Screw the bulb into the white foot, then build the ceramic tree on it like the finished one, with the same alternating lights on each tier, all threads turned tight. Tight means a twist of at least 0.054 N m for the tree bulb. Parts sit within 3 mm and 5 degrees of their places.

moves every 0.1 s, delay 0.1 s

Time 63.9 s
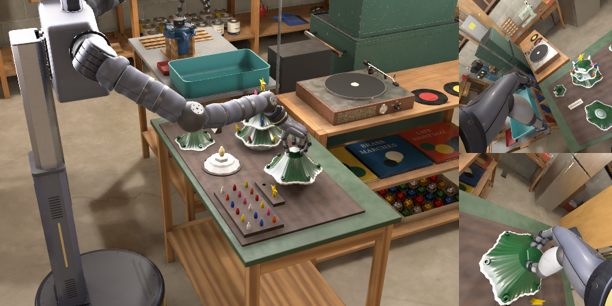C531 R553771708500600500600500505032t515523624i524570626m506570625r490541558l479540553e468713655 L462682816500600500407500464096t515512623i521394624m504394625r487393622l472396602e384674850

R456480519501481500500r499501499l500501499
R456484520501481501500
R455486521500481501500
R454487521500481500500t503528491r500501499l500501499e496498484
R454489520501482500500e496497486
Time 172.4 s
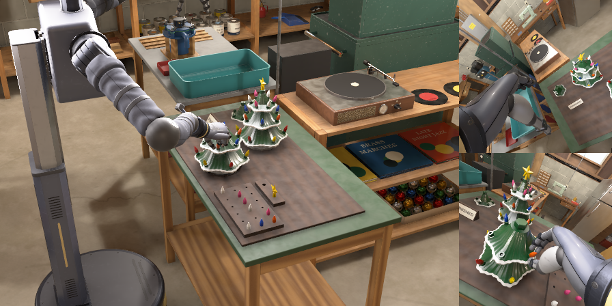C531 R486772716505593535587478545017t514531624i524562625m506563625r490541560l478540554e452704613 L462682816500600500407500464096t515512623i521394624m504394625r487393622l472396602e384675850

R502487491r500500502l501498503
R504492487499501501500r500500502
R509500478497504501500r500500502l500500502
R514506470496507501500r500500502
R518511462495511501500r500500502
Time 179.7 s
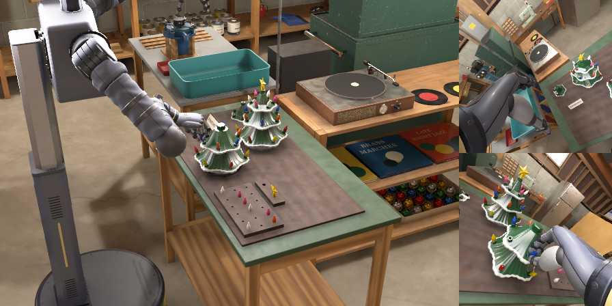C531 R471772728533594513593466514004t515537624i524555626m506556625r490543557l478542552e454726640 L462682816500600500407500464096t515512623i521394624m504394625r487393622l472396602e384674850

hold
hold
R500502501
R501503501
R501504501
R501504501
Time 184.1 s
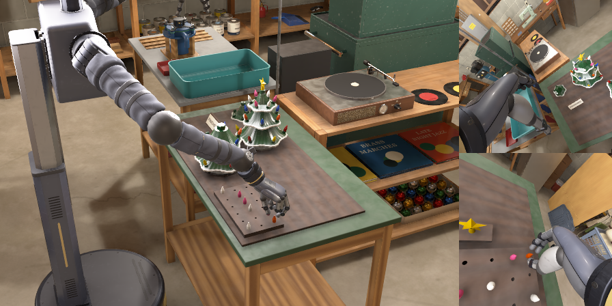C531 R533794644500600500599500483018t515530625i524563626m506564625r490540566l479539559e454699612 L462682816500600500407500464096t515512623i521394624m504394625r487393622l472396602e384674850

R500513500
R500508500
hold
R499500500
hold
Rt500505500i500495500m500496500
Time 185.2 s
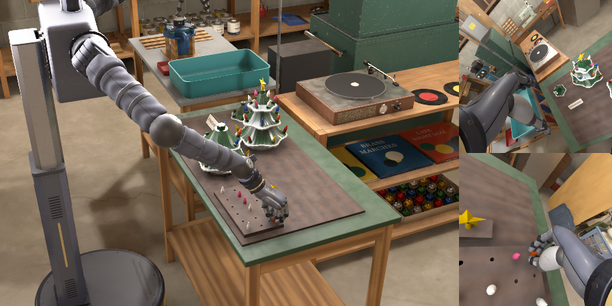C531 R534800643500600500598500483006t515536625i525556626m506558626r490540566l479539559e454702615 L462682816500600500407500464096t515512623i521394624m504394625r487393622l472396602e384674850

Rt500505498i499497498m500498498
Rt501510497i498497498m500497498r500500497l500500497
Rt501509497i499499498m500498498
Rt501507498i499498499m500498499r500500497
R500499499r500500497l501501498
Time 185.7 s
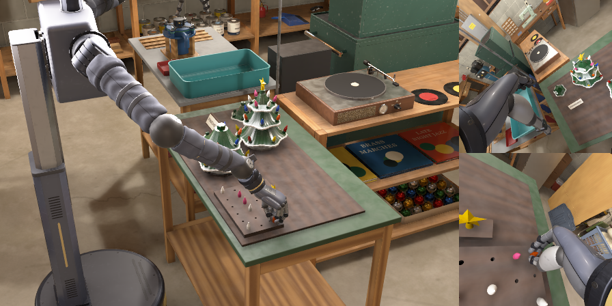C531 R533800643500600500599500483003t515537624i524554625m506557625r490540563l479539557e454703615 L462682816500600500407500464096t515512623i521394624m504394625r487393622l472396602e384674850

R500493500t501505499i499496499m500496499l501501498
R500486501r500501498l500501498
R496478504500498500500
R489473509499496500500e495481486
R479472517498494500500
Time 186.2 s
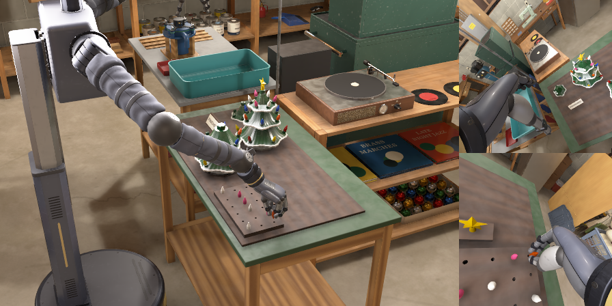C531 R532793644500600500599500485004t515537624i524554626m506557626r490541560l478541554e453699612 L462682816500600500407500464096t515512623i521394624m504394625r487393622l472396602e384674850

R470475525497491500500t501506498m500497498r499501499l500500499
R464479530496489500500t501507498m500496498
R461483532496489500500t501508498r500501498l500500498
R461486533496489500500r500501498
R461488534496489500500
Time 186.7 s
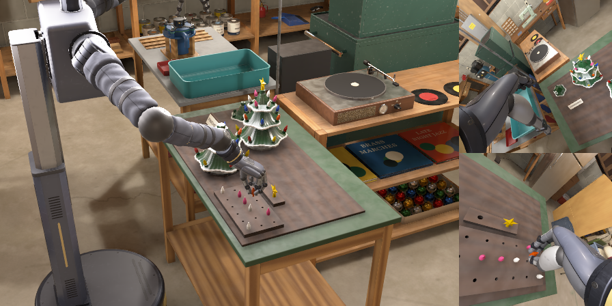C531 R514781659502600493600499502003t515537624i524554626m506557625r490542559l478541553e449692605 L462682816500600500407500464096t515512623i521394624m504394625r487393622l472396602e384674850

R462489535496488500500r500500499l501501499
R463490536497488499500r500500499e504502504
R464489538497488499500e508505509
R467489540496489499500e511510513
R470489542496489499500e513514517
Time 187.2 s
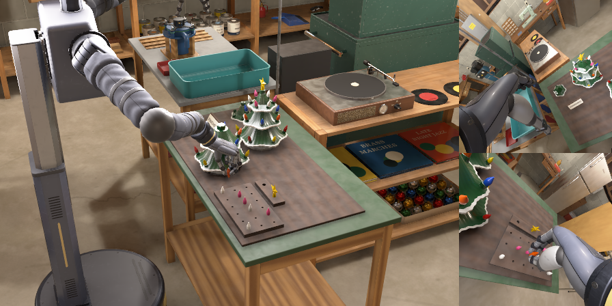C531 R494774678506599486597497525003t515537625i524554626m506557625r490542557l479542552e449693606 L462682816500600500407500464096t515512623i521394624m504394625r487393622l472396602e384674850

R472489544496488499500e516516522
R475489545497488499500e518516527
R478489546497489498500
R481489548497489498500
R484489549497488498500
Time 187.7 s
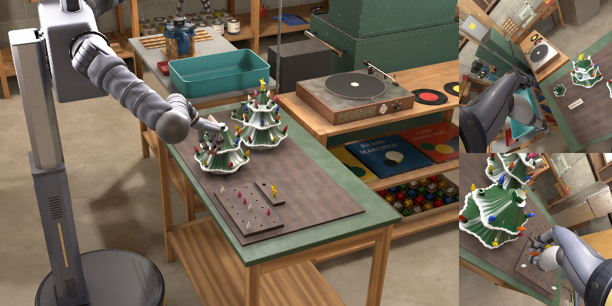C531 R480768703513597482589497545003t515537625i524554626m506557625r490542557l479542552e458702619 L462682816500600500407500464096t515512623i521394624m504394625r487393622l472396602e384674850

R487489550497488498500e520512545
R489490551497489497500e519509549
R490491551497489497500e516508550
R490493550497489497500e512507549
R492497548498490497500e508506546
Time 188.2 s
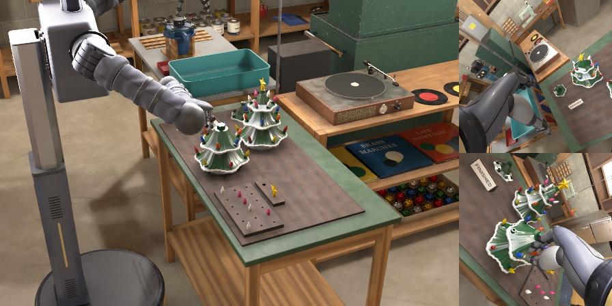C531 R474763730522595480577496563003t515537625i524554626m506557625r490542557l479542552e468709644 L462683816500600500407500464096t515512623i521394624m504394625r487393622l472396602e384674850

R494501544498491498500
R498510531499493499500
R502516518500496499500
R503516506
R503513499
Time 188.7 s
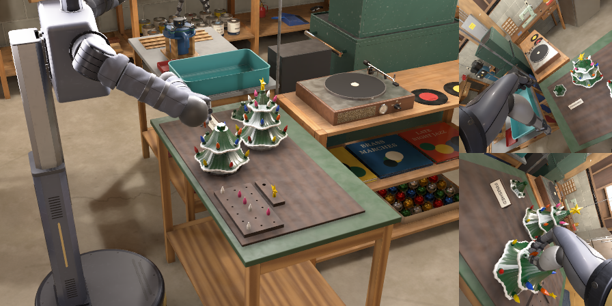C531 R473767748527594480569496573003t515537625i524554626m506557625r490542557l479542552e469712663 L462682816500600500407500464096t515512623i521394624m504394625r487393622l472396602e384674850

R502507497
R500502499
R500500500
hold
hold
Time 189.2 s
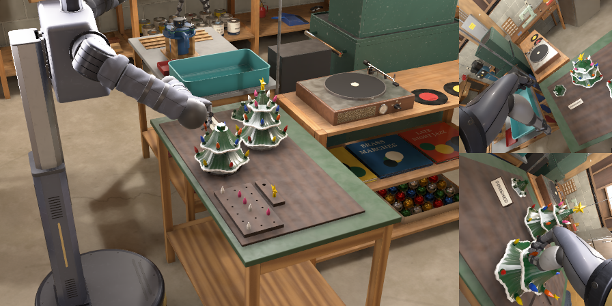C531 R473770747527594480569495573003t515537625i524554626m506557625r490542557l479542552e469714662 L462682816500600500407500464096t515512623i521394624m504394625r487393622l472396602e384674850

R500500501
R501500501
R501501501499500500500
R501502500
R501505499
R501506498
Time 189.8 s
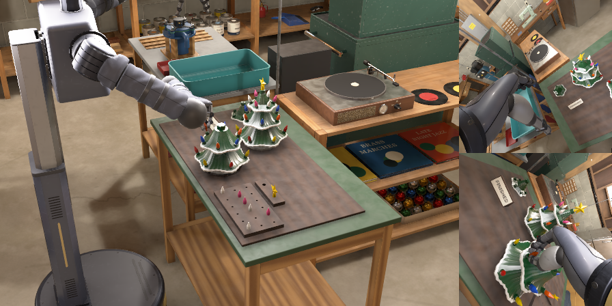C531 R474770748527594479569496573003t515537625i524554626m506557625r490542557l479542552e469714663 L462682816500600500407500464096t515512623i521394624m504394625r487393622l472396602e384674850

R501504499
hold
hold
hold
R500502499
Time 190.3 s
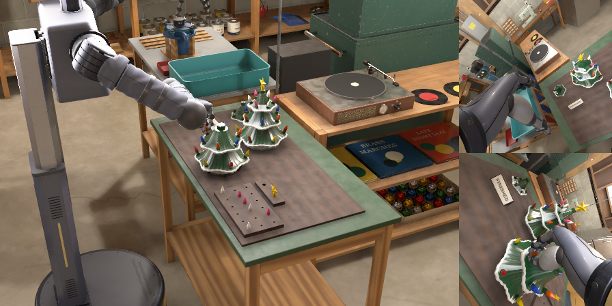C531 R474772747527594479569496573003t515537625i524554626m506557625r490542557l479542552e468714662 L462682816500600500407500464096t515512623i521394624m504394625r487393622l472396602e384674850

R500503498
R501504498
R501504498
hold
hold
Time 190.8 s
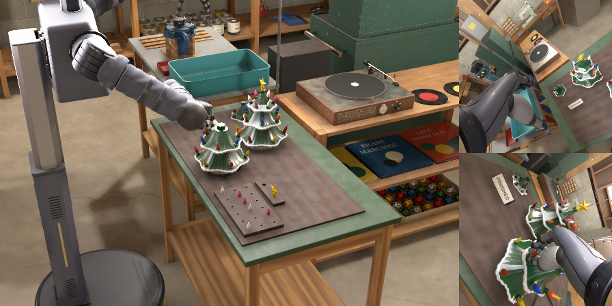C531 R474773747527594480569496573003t515537625i524554626m506557625r490542557l479542552e468715662 L462682816500600500407500464096t515512623i521394624m504394625r487393622l472396602e384674850

hold
Rt500506498i500498499
R500501499t500502500i500499500m500499500
R500500499t500499500i500501500m500501500
Rt500498500i499502500m500502500
R500500500t500497500i500503500m500503500
R500499500t500496500i500504500m500504500
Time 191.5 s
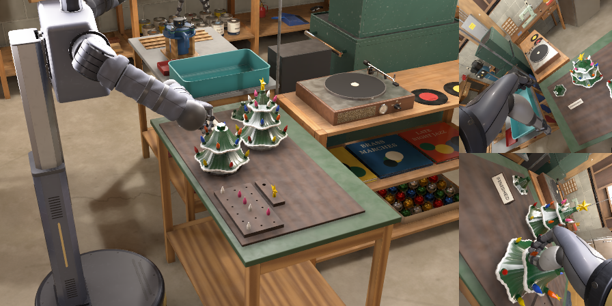C531 R474773747527594480569496573006t515536625i524556626m506559625r490542557l479542552e468715662 L462682816500600500407500464096t515512623i521394624m504394625r487393622l472396602e384674850

R500498500t500494500i500508500m500506500r500500503l500500502e502496501
R499496501t500496500i500506500m500503500r500500504l500499503
R497491502m500501500r500499503
R496484503r500497504l501497504
R495476502501501500500r500498505
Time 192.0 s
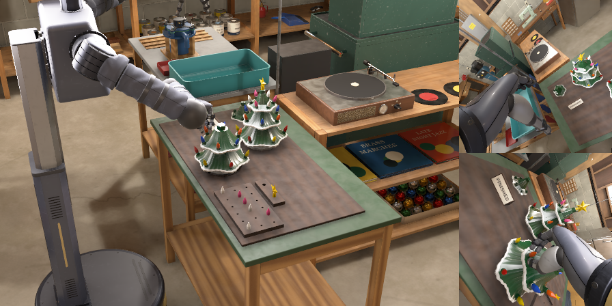C531 R474771747527594479569496573018t515530625i524564626m506564625r490542560l478541554e469714662 L462682816500600500407500464096t515512623i521394624m504394625r487393622l472396602e384674850

R496471498501503501500l501499503
R502472486501507502500r500500502l500500502e506489490
R509477472502509503500r500500501e505487476
R516486461503511504500r500500501l500500501e501489462
R521494454504512504500e495491454
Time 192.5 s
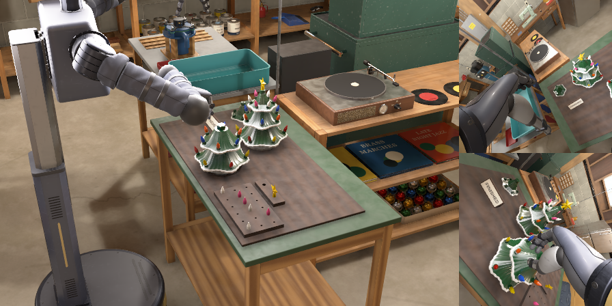C531 R474758742523595480575496566019t515530625i524564626m506564625r490540565l479539559e471709658 L462683816500600500407500464096t515512623i521394624m504394625r487393622l472396602e384674850

R522500452504513503500e491491452
R522503453504513503500e488490454
R523506454504512503500e485489455
R523508454504512503500e483488457
R523509454504513503500e482488461
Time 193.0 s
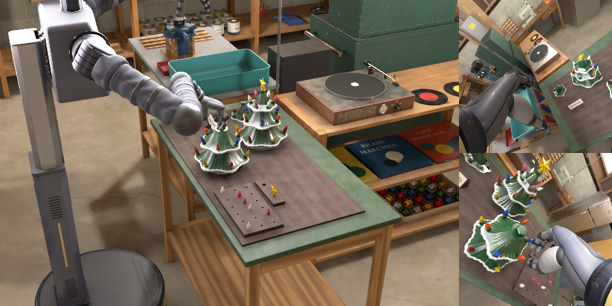C531 R486758716512598483588497547019t515530625i524564626m506564625r490540566l479539559e466703632 L462682816500600500407500464096t515512623i521394624m504394625r487393622l472396602e384674850

R523511454504513503500e481489465
R523513454504512502500e481487468
R522513455505512502500
R522514456505513502500
R522515456505513501500
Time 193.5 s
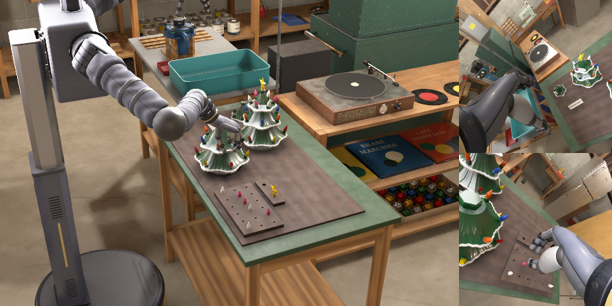C531 R498764692504599490597499524019t515530625i524564626m506564625r490540566l479539559e456696613 L462682816500600500407500464096t515512623i521394624m504394625r487393622l472396602e384674850

R522518456505513501500
R521519458505512501500
R518519464504510500500
R515518471503507500500
R510515481501504500500
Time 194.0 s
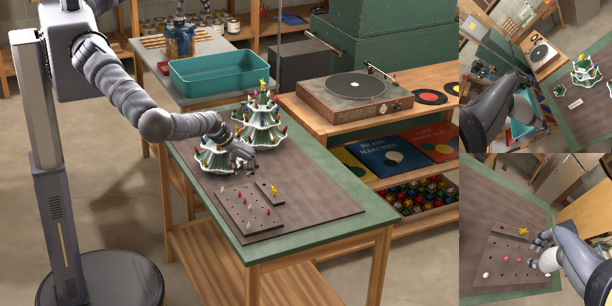C531 R509774669500600498600500502019t515530625i524564626m506564625r490540566l479539559e448693605 L462682816500600500407500464096t515512623i521394624m504394625r487393622l472396602e384674850

R505511490500502500500
R501507497
hold
hold
hold
